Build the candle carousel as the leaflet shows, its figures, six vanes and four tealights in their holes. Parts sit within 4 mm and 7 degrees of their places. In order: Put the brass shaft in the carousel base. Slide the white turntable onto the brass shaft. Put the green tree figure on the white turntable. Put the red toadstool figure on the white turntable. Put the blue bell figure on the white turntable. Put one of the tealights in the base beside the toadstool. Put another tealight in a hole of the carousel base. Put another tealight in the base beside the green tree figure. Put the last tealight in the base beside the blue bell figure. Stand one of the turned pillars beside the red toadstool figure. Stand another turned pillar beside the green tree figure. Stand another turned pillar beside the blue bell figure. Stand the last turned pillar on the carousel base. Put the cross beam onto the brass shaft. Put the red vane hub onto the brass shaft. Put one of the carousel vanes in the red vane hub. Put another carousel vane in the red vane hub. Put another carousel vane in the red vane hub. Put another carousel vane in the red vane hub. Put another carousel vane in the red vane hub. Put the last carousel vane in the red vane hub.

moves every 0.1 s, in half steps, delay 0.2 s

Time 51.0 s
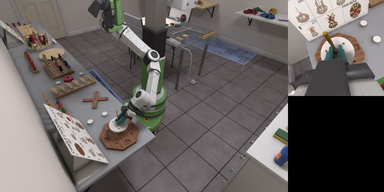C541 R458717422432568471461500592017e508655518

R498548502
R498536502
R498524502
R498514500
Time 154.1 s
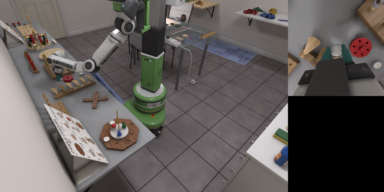C541 R317726550473596499494499600036e402671516

R602478426500490496500e617548457
R604482426500490498500e622546473
R604488428500490498500
R600492429500488498500
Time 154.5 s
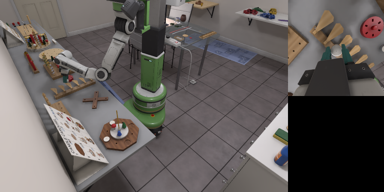C541 R336719537473596498489499599036e423681505

R596494431500488496500e617532503
R592494433500488496500e610506472
R596498431500488498500e615480441
R604502428500488498500e630474446
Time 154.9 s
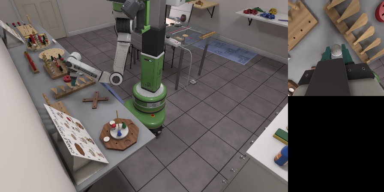C541 R360715521473596495480499598036e446689504

R608504426500488496500e638474467
R608506426502488496500e641470481
R608508424502486498500
R610508424502486498500
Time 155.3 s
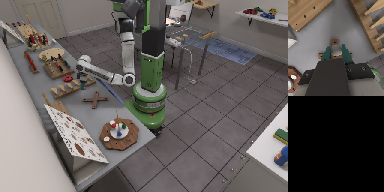C541 R382715506474596492471500596036e469685495

R610508424502486498500
R608510424500486498500
R606510424500488498500
R606512424500488498500
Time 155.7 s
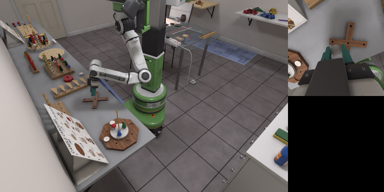C541 R406716490475596490461499592036e496677494

R605514422502486498500e608454558
R605514422500486500500e591462570
R603516420500486500500e582460565
R603518420500488498500e571456552
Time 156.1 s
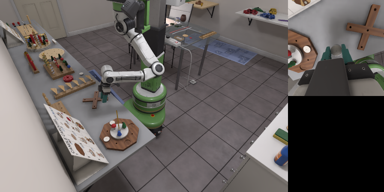C541 R429717474477597488453499588036e517667500

R603520418500488498500
R601520418498488500500
R599526421498488500500
R595530423500488500500
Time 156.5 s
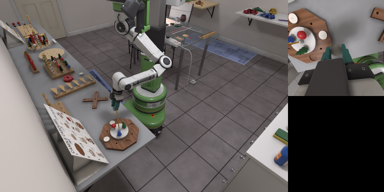C541 R451721457478597486445500583036e530660509

R584534430500492500500
R569538441500494498500
R550540457
R530538473
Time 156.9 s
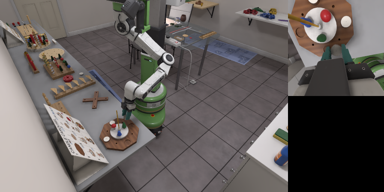C541 R471727442479597485439499580036e534657512

R515532487
R503526494
R498520498
R496514498
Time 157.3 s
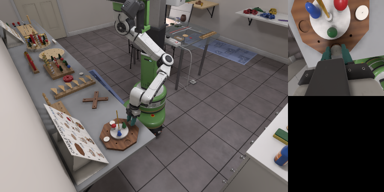C541 R478734436479597484438500579036e533658512

hold
R496504500
hold
hold
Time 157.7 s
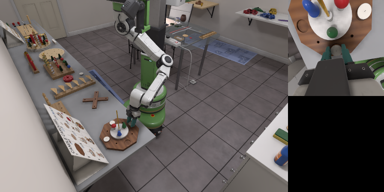C541 R477736436480597484439500579036e532659512

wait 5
R498500498
hold
hold
hold
hold
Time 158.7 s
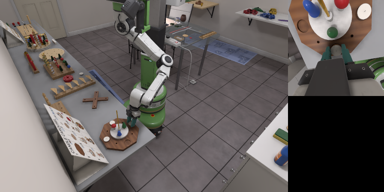C541 R477735436480597484438500579036e532659512

R496506498
R496508498
R496510498
R498512498
R498514498
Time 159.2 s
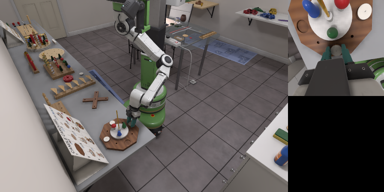C541 R477736436480597484439500579036e532659511

R498514498
R496512500
R496514500
R496514498
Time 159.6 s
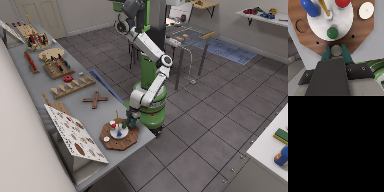C541 R477738436480597484438500579036e531660511

hold
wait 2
R494510499500500500510
hold
hold
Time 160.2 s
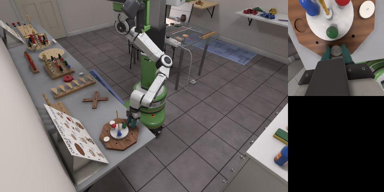C541 R478738436480597485438500579036e531660511

hold
R498502498
hold
R498498500
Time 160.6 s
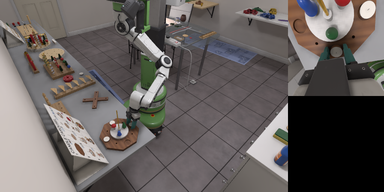C541 R477739436480597485438500579046e530661511

R498494502
R500486504
R501476506
R493468511
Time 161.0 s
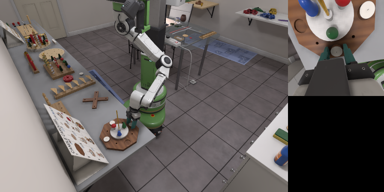C541 R477738436480597484438500579046e531660511

R480466518
R464472527
R447478535e509494509
R435484540e505498506
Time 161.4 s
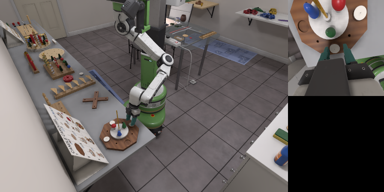C541 R476732438480597484438500579046e533658513

R437490536
R448494529
R462498520500500500500
R477500512
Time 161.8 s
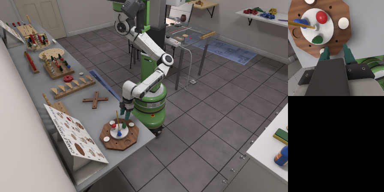C541 R465727446480597484438500579046e533659512

hold
R496502500
hold
hold
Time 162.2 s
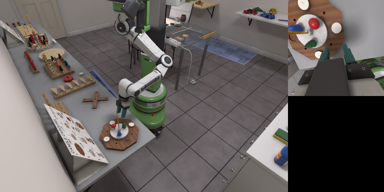C541 R460726449480597484438500579046e531660512

B501503495
B502512484
B505524469
B508534455
B510541445
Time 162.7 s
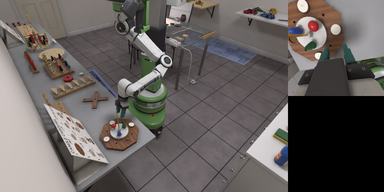C541 R458726449479597484440500580046e531660509

B511545439
B511546439
B510542444
B508535454
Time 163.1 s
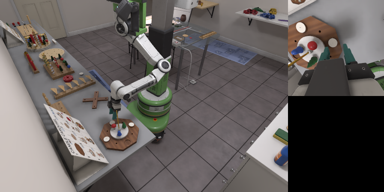C541 R444726445477597488454500589046e526660494

B505525468
B502512483
hold
hold
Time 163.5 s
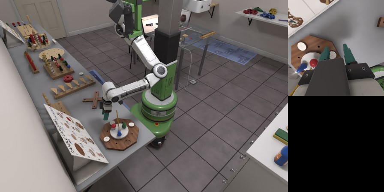C541 R432727444476597491466500594046e520660481

hold
hold
hold
R489500513500500500512 B500500500
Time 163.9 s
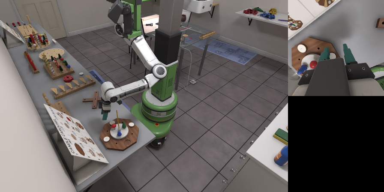C541 R431726444476597491467500594046e519660480

R481496530
R467492553
R453488575
R440488594
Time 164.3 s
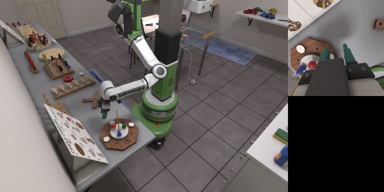C541 R430726446475597491467500595046e519661481

R433488606
R428494613502502498500
R426502615502504496500
R428508615501508492500
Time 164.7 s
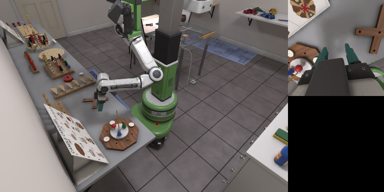C541 R419723466475597491467500594058e513666481

R430512615503512490500e420544503
R432512615505516488500e411546510
R432512615505518486500e403544519
R434510616503518484500e398542527
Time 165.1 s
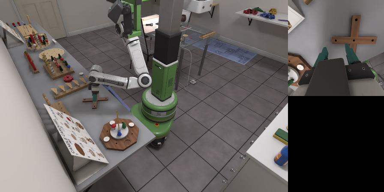C541 R404723490480598494472500596058e494677481

R434508616503516484500e397540541
R434504616501516486500e403536557
R436500612501514490500e412532568
R443500598501510494500e434526570
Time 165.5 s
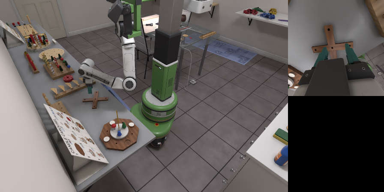C541 R391725515491600499485500599058e469688488

R451502579500506496500e451520563
R456502570500506496500e453504534
R454502572e445492511
R453502575500504498500e435482492
